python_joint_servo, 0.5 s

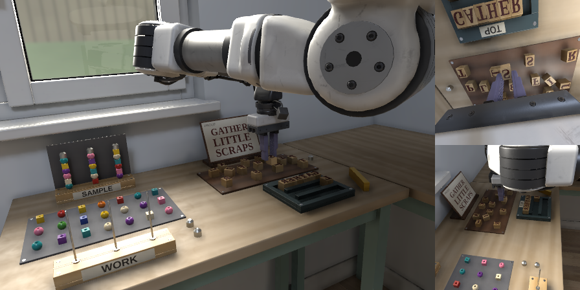R joints -3 95 101 97 86 78 105, 619 -368 56, 0 0 -100, 30 95 0, 19. Torso joints 632. Base. Camera 129 339 336, 67 -69 -27, -72 -69 -6
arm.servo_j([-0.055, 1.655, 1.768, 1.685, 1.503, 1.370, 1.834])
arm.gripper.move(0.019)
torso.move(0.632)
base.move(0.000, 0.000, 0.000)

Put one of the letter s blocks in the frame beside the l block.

arm.servo_j([-0.037, 1.694, 1.757, 1.983, 1.532, 1.355, 1.547])
arm.gripper.move(0.009)
